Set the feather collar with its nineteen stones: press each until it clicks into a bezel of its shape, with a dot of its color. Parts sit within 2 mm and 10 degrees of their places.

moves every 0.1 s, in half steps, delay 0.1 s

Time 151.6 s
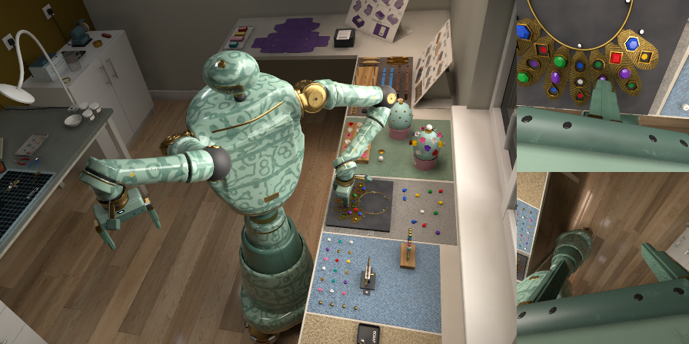C543 R387707420500600500410500456110e439684457 L533842547501600500461500408000e576746590

L498520501
L498520501
L498522501
L498520501
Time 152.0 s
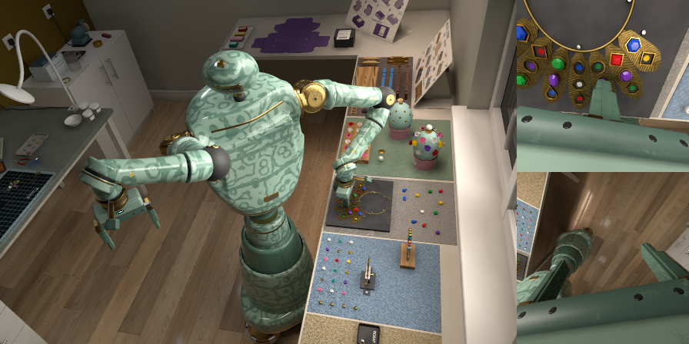C543 R387707420500600500410500456110e439684457 L533843547501600500461500408000e576748589

L498512501
L498506501
L498504501
hold
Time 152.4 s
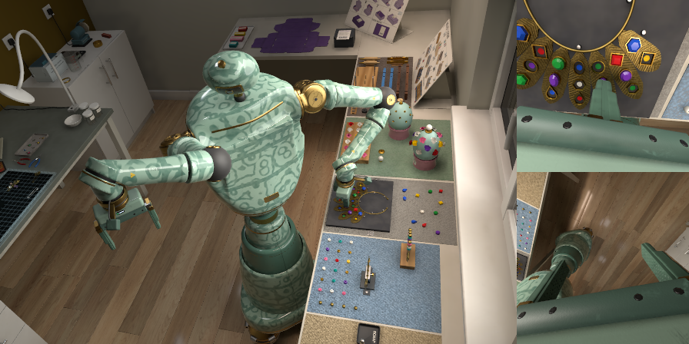C543 R387707420500600500410500456110e439685457 L533843547501600500461500408000e576748589

hold
L498490501
L500476500
L515470494
L531476486500496500526
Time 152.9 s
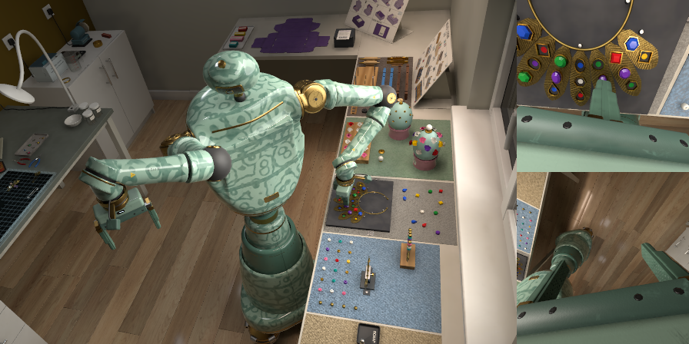C543 R387707420500600500410500456110e439684457 L533841547501600500461500408000e576746590

L559484474500492500500
L588490464500490500500
L605494457500488500500
L611496453500486500500
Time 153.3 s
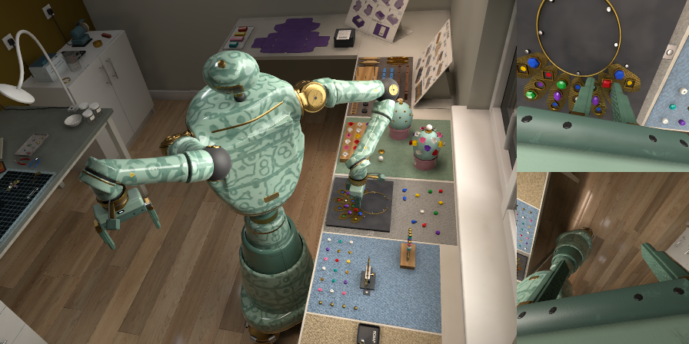C543 R387707420500600500410500456110e439684457 L548837541501600500467500406026e578740590

L613500452500486500500
L613506452500486500500
L613512452500486500500e506508471
L611514453500486500500
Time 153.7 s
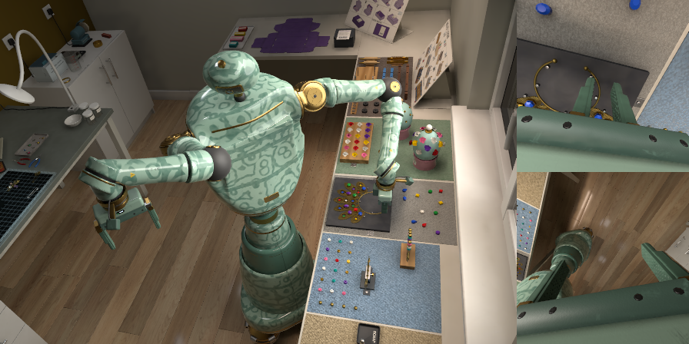C543 R387707420500600500410500456110e439684457 L571838531500600500477500403026e580738588

L602516456499488498500
L586520465499490498500
L562522475499492498500
L537522485
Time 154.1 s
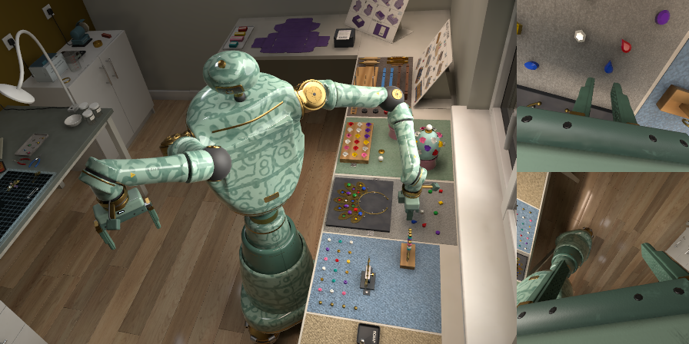C543 R387707420500600500410500456110e439684457 L590841523500600500484500401026e580742580

L517514493
L506504499
hold
L498500501500498500500
L498500501
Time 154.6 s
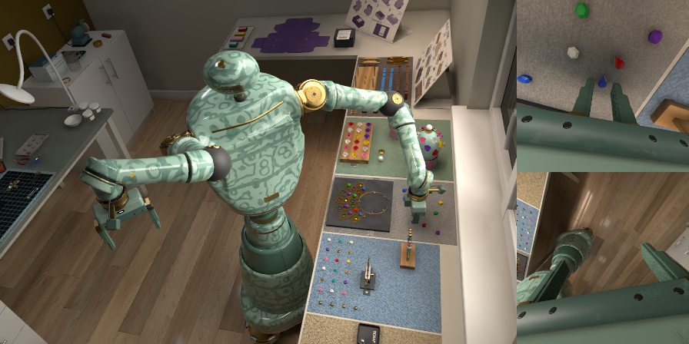C543 R387707420500600500410500456110e439684457 L595844521500600500486500401026e580745577

hold
hold
L500508500500496500500
L500516500500494500500
L500518500
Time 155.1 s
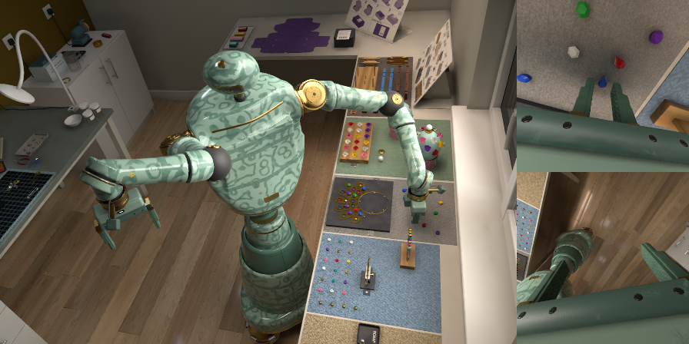C543 R387707420500600500410500456110e439684457 L595844521500600500488500401026e579745577

L501514502
L498510501
hold
hold
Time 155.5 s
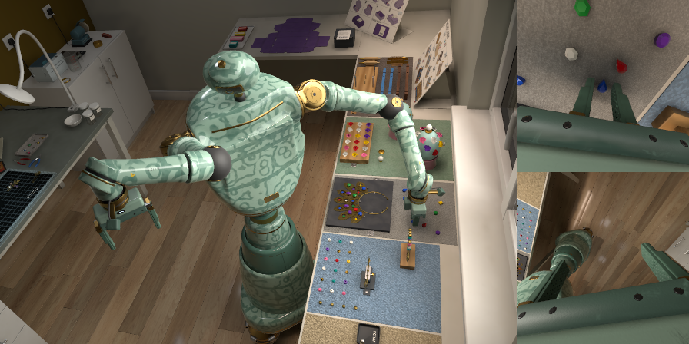C543 R387707420500600500410500456110e439684457 L595848521500600500490500401026e579747576

L500500500500498500474
hold
hold
hold
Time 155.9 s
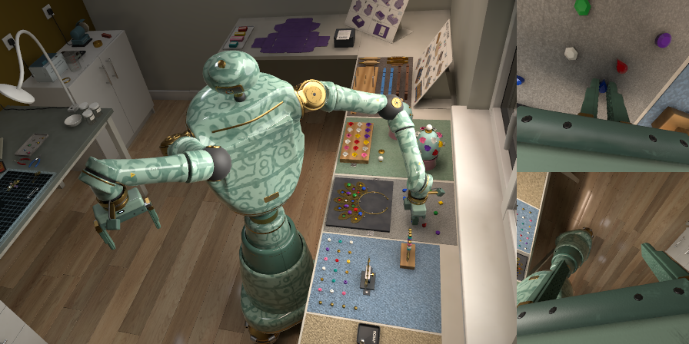C543 R387707420500600500410500456110e439684457 L595848521500600500490500400013e579748575

L500498500
L500486500
L497474502
L486472508500502500500
L470476513
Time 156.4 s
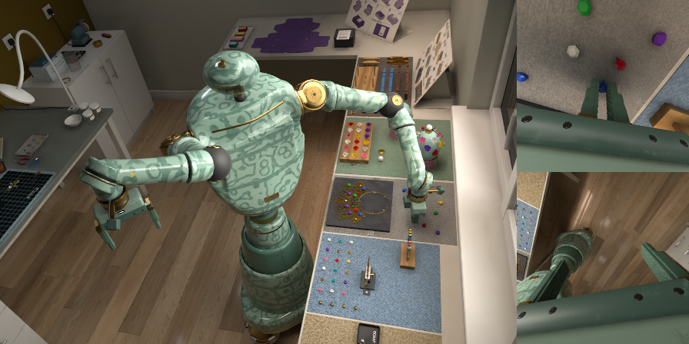C543 R387707420500600500410500456110e439684457 L594845521500600500490500400013e579746577

L443476522500504500500
L419474532500506500500
L401476537500508500500
L396478541501508502500
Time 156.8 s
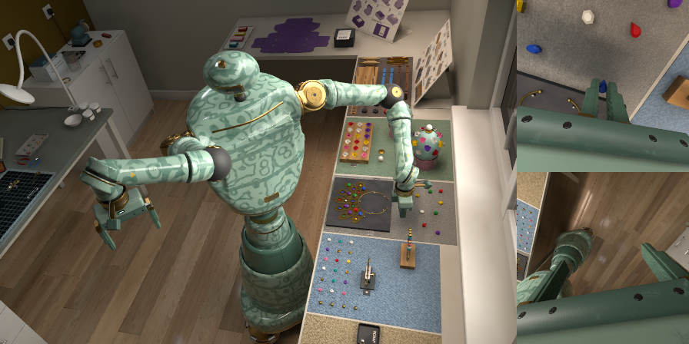C543 R387707420500600500410500456110e439684457 L584840525501600499488499401013e580741583

L394482542501508502500
L393484540501506502500
L393488540500506500500
L393490540500508500500
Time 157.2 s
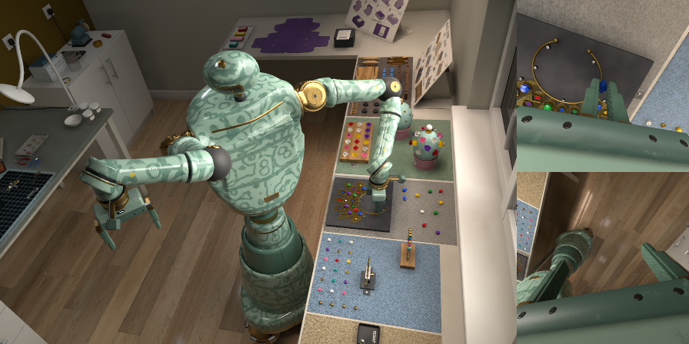C543 R387707420500600500410500456110e439684457 L559836534500600500482500402013e580737588

L393494540500508500500
L396498541501508502500
L405502535501506502500
L419506532500506500500
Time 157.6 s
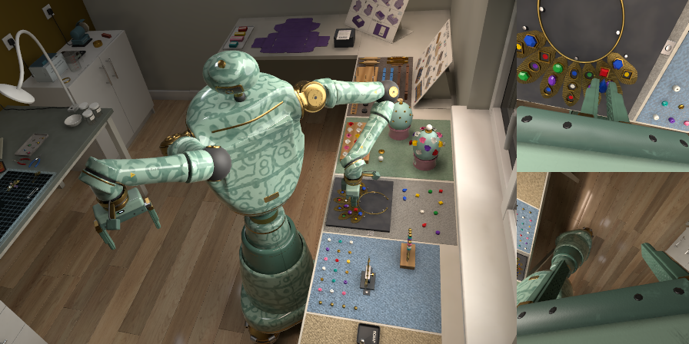C543 R387707420500600500410500456110e439684457 L538835542500600500476500403013e578741589

L442510523500504500500
L464512514e492524491
L482510506
hold
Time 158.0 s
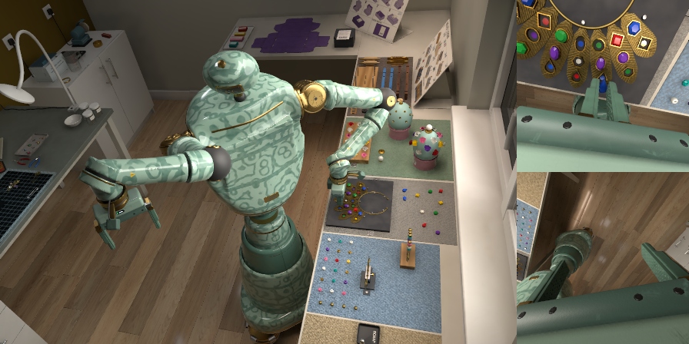C543 R387707420500600500410500456110e439684457 L527837546500600500474500403013e576748588

hold
hold
L500512500500502500500
L500524500500504500500
L499528503
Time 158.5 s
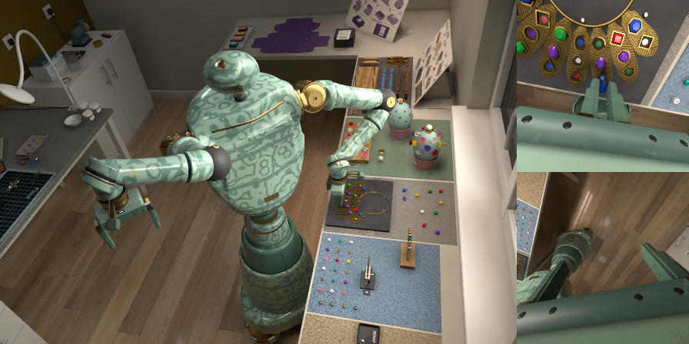C543 R387707420500600500410500456110e439684457 L527839546500600500474500404013e575749588

L501524502
L500520500
L500516500
L500514500
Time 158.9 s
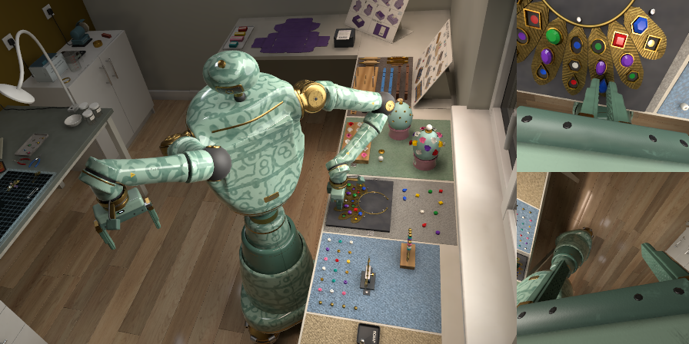C543 R387707420500600500410500456110e439684457 L527844546500600500472500404013e574752587

L501514502
L501514502
hold
L498504501
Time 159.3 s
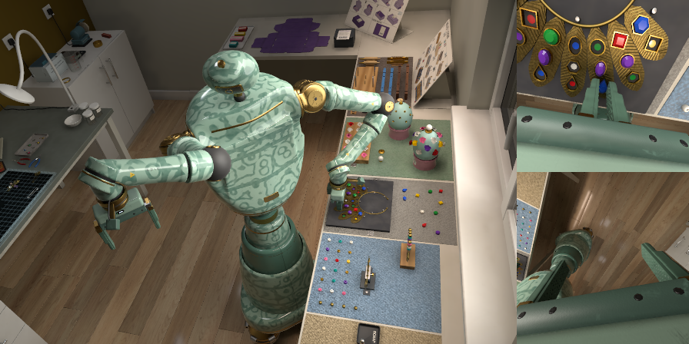C543 R387707420500600500410500456110e439684457 L527845546500600500472500404013e574752587

L500496500
L500494500
hold
hold
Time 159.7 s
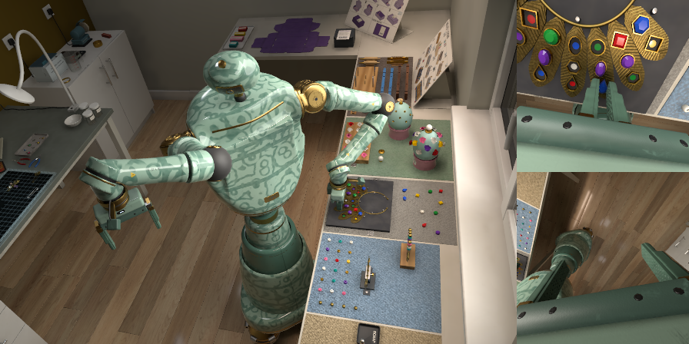C543 R387707420500600500410500456110e439684457 L527845546500600500472500404013e574753587

hold
L500494500500500500510
L498494501500500500504
hold
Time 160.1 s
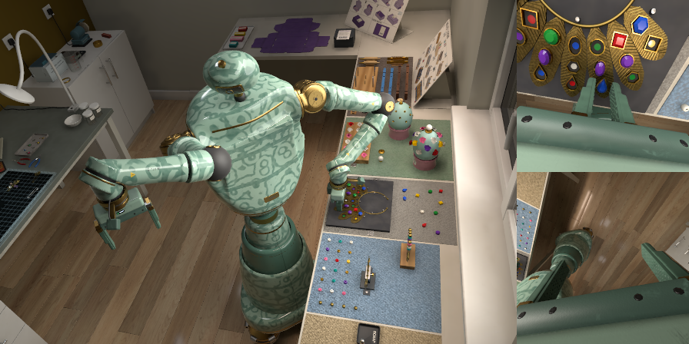C543 R387707420500600500410500456110e439684457 L527844546500600500472500404023e574752587

L501488502
L503476501
L515476502500502500500
L534482506500502500511
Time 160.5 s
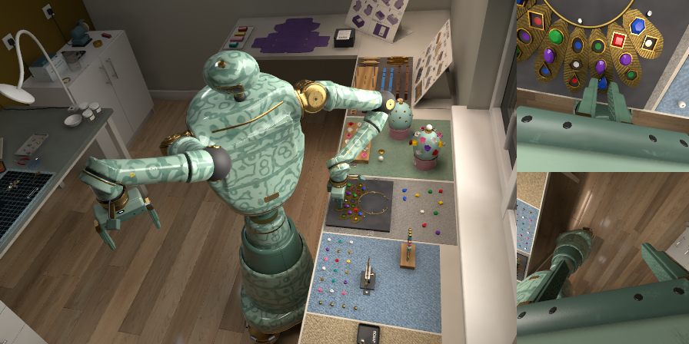C543 R387707420500600500410500456110e439684457 L527841546500600500472500404017e575751588

L567486507500504500500
L595488511500508500500
L615490513500510500500
L620492515500510500500
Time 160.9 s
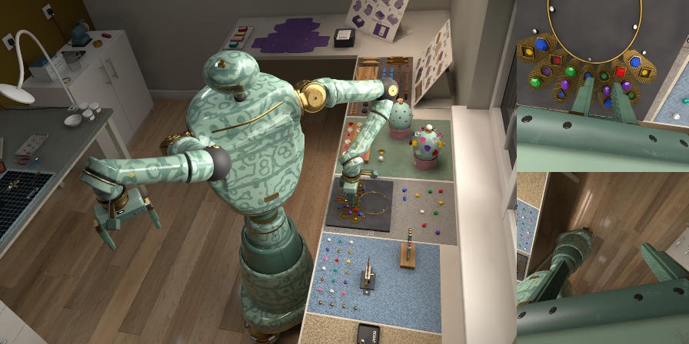C543 R387707420500600500410500456110e439684457 L542838548500600500468500405028e578740592

L625496514500508500500
L625498514500510500500
L625500514500510500500
L625502514500510500500
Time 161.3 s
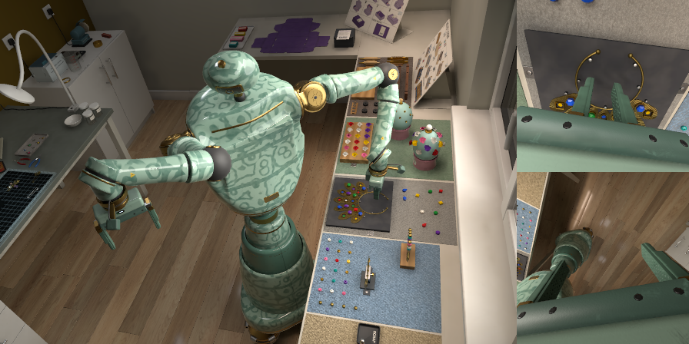C543 R387707420500600500410500456110e439684457 L565837551500600500463500407028e579727596

L625506514500510500500
L625508514499510498500
L623512515499510498500
L621514517502512499500
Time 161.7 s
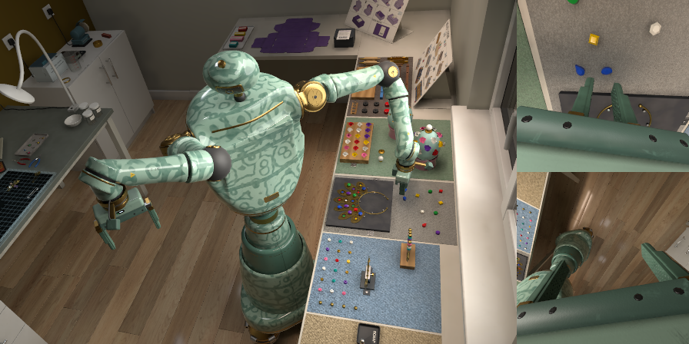C543 R387707420500600500410500456110e439684457 L595839555500600499456500410028e579726596

L610514514502510499500
L595516511500508500500
L568516509499506498500
L541516506
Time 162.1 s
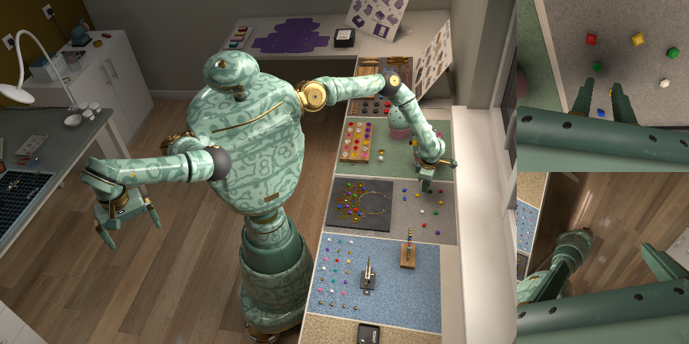C543 R387707420500600500410500456110e439684457 L616842557500600500451499413028e580733592

L518512503
L505506501502502499500
hold
L498498501
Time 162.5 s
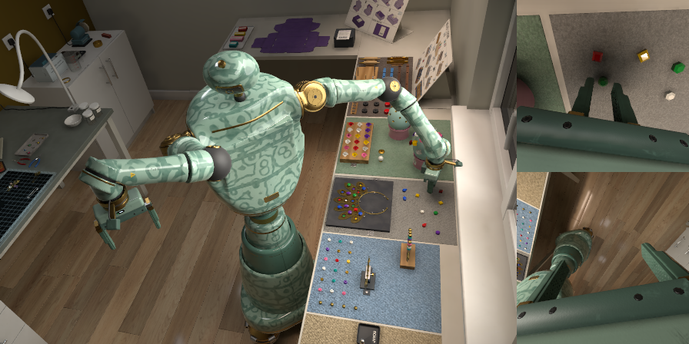C543 R387707420500600500410500456110e439684457 L620844558500600500450500414028e579737589

hold
L498500501
L498508501
L498516501e502508487
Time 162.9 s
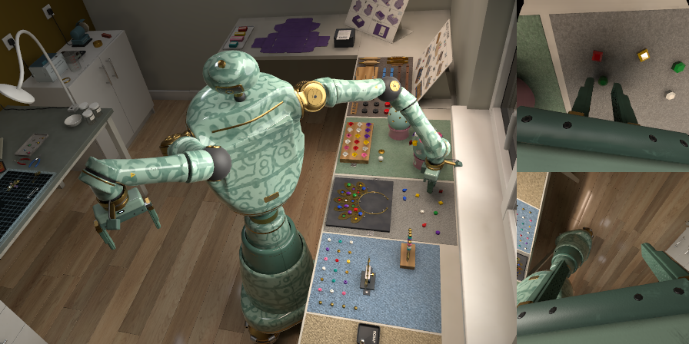C543 R387707420500600500410500456110e439684457 L620844558501600500450500414028e579737589

L500518500
L499514498
L498510501
L498504501500500500472
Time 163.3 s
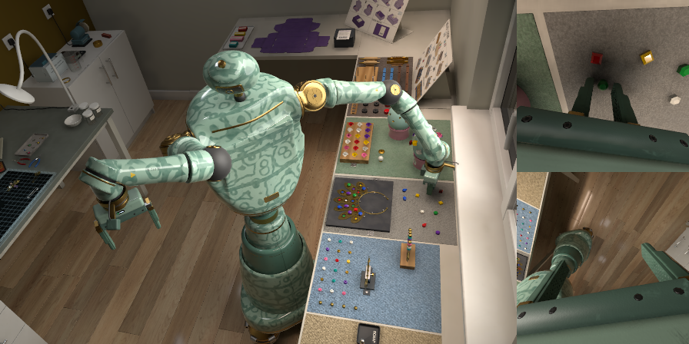C543 R387707420500600500410500456110e439684457 L620848558500600500449500414028e579739587

hold
L500500500
hold
L500498500
L500488500
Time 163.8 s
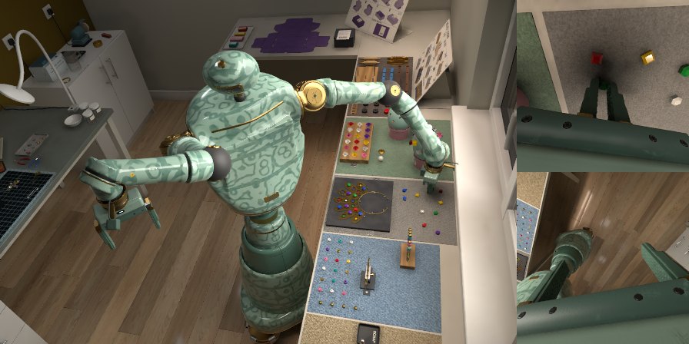C543 R387707420500600500410500456110e439684457 L620848558500600500449500414014e579740587

L497476499
L483470499
L466474497
L433476493
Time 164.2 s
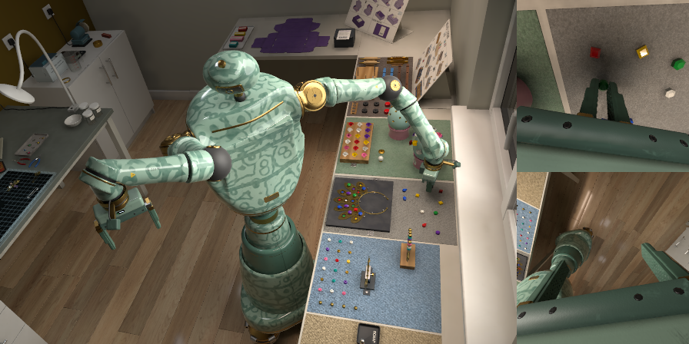C543 R387707420500600500410500456110e439684457 L618843557501600500449501414014e580736589

L405476489
L385474487
L378476486
L374480484
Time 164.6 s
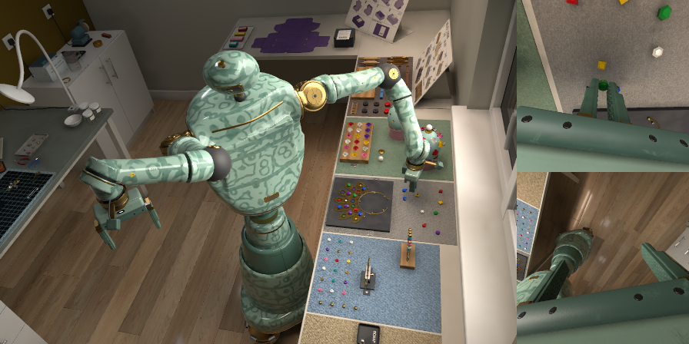C543 R387707420500600500410500456110e439684457 L598839555501600500449501414014e579727595

L374486484
L375488486
L375492486
L375496486
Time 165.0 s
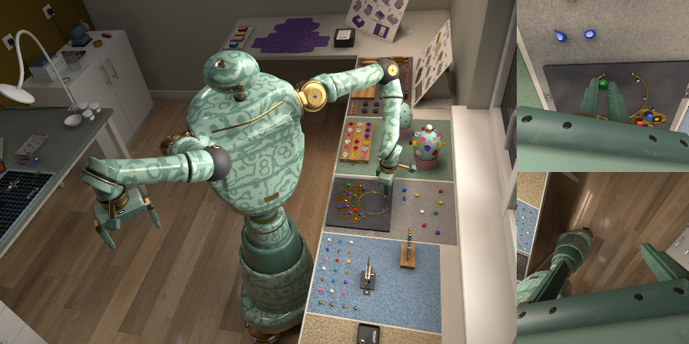C543 R387707420500600500410500456110e439684457 L572836552501600500449500414014e579724597

L377498485
L387502486
L404506487
L430510492
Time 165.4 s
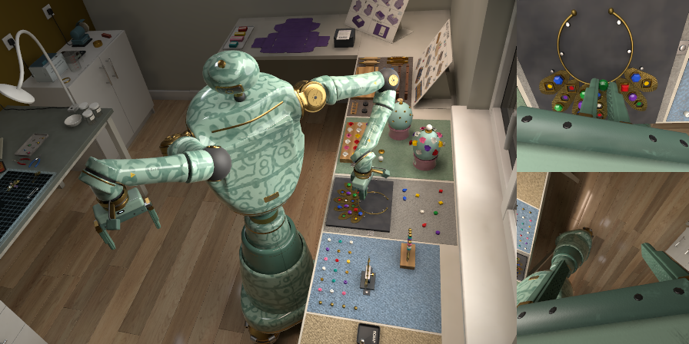C543 R387707420500600500410500456110e439684457 L551835549501600500449500414014e579732594

L457512495
L480508498
hold
hold
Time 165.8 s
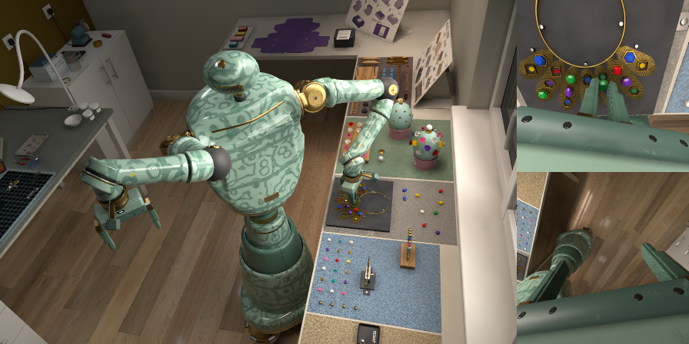C543 R387707420500600500410500456110e439684457 L540838547500600500449500414014e578739592

hold
L501514502
L501526502
L498528501
L498522501
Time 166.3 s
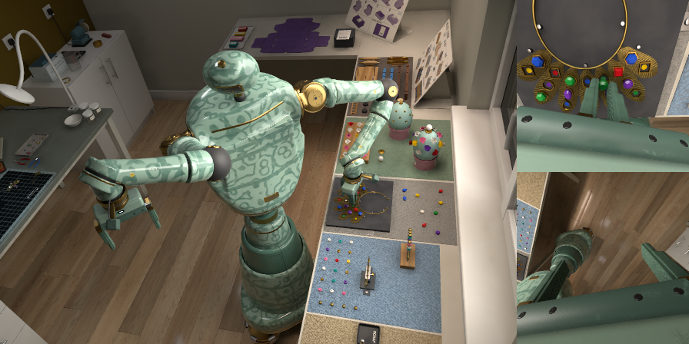C543 R387707420500600500410500456110e439684457 L540840547500600500450500414014e578741591

L498518501
L500516500
L501514502e500506493
L501516502e501506490
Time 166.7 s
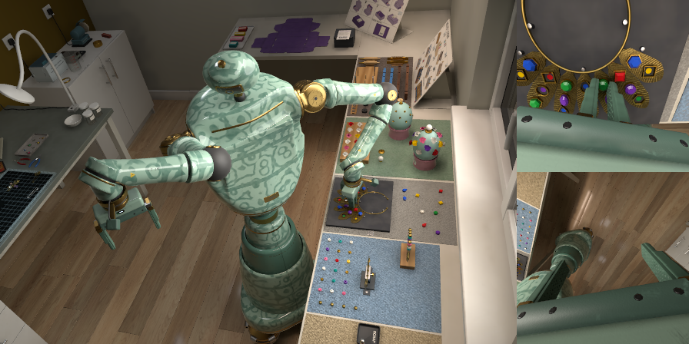C543 R387707420500600500410500456110e439684457 L540844547500600500449500414014e577744590

hold
hold
L500506500
L500498500
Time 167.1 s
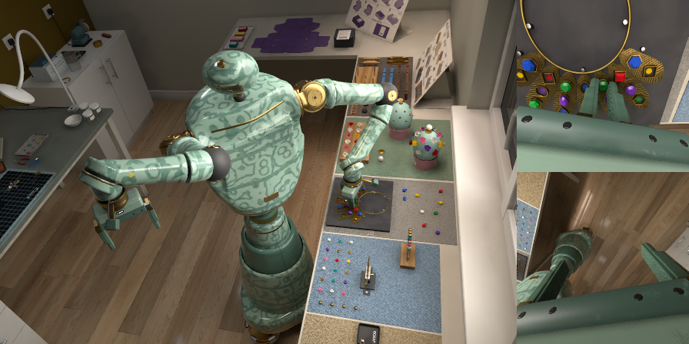C543 R387707420500600500410500456110e439684457 L540845547500600500449500414014e577743589

hold
L500496500
hold
hold
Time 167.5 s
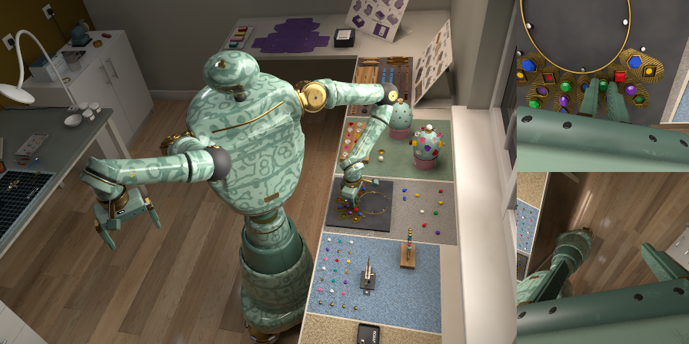C543 R387707420500600500410500456110e439684457 L540845547500600500449500414014e577743589

L500496500500500500510
L500496500500500500504
hold
hold
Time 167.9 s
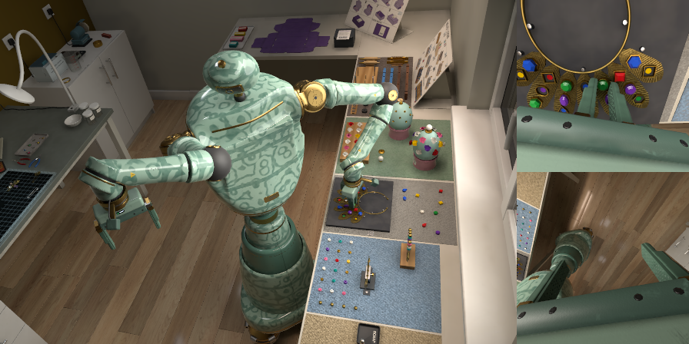C543 R387707420500600500410500456110e439684457 L540844547500600500449500414018e577743589

L501498502
L501488502
L502476499
L514474496500504500500
L533478492500512500509
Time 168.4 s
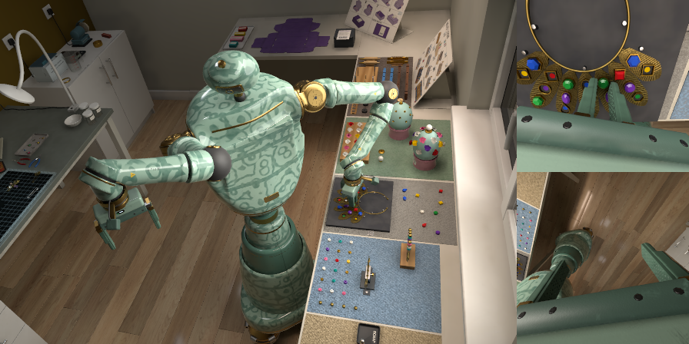C543 R387707420500600500410500456110e439684457 L541842547500600500449500414018e578741590

L564484486500524500500
L592488478500534500500
L610492474500540500500
L618494472500542500500
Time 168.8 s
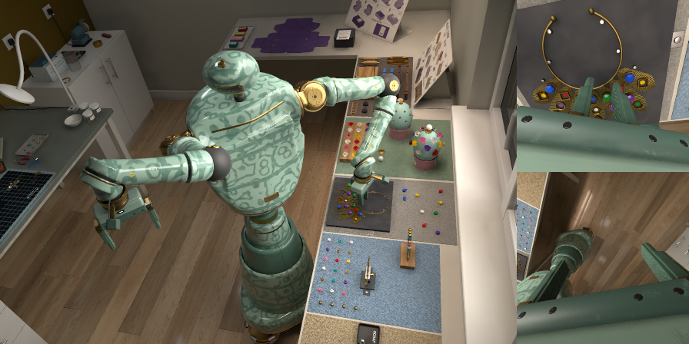C543 R387707420500600500410500456110e439684457 L553838545500600500437500423027e579735592

L620500471500544500500
L618504472500544500500
L618508472500544500500
L618512472499544498500
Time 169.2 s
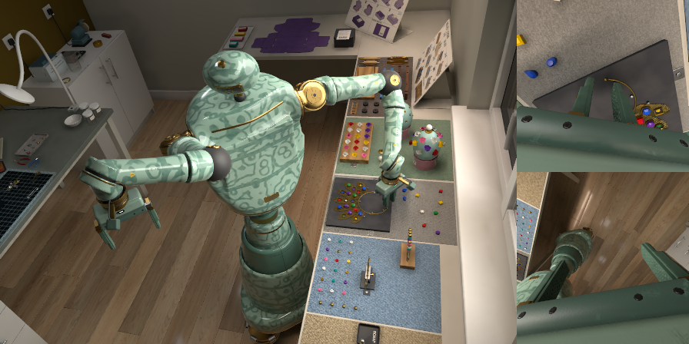C543 R387707420500600500410500456110e439684457 L574838539500600500419500442027e580732591

L608516474499540498500
L592518478499534498500
L565520485500526500500
L541520490500516500500
